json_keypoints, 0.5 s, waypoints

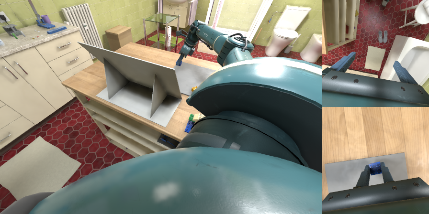R 479 -673 63, 35 11 -93, 31 -95 0, 31. L 611 238 317, 0 0 -100, -25 97 0, 110. Base. Head -48 49. Camera 81 -58 462, 44 -48 -76, -74 -67 0
{"right": {"points": [436.7, -686.4, 174.6, 471.4, -648.8, 63.1, 487.2, -696.8, 63.3]}, "left": {"points": [610.3, 238.3, 437.3, 594.1, 301.3, 317.3, 627.3, 175.6, 317.3]}, "base": [0.0, 0.0, 0.000], "head": [-0.838, 0.862]}

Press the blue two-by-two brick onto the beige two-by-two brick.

{"right": {"points": [393.0, -649.6, 254.7, 433.0, -625.7, 143.7, 439.3, -644.8, 143.6]}, "left": {"points": [610.2, 238.4, 437.3, 594.1, 301.4, 317.3, 627.2, 175.7, 317.3]}, "base": [-0.5, -0.1, 0.000]}
